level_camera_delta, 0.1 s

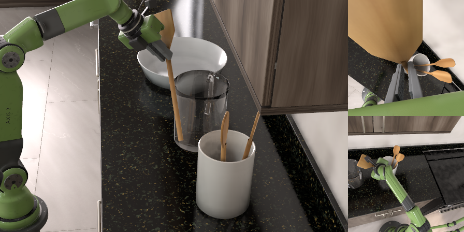R -2 710 1363, 62 76 20, 75 -50 -44, 11. Camera 1108, 1 55 84, 100 -2 0

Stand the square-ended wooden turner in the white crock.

R522475478519503492489
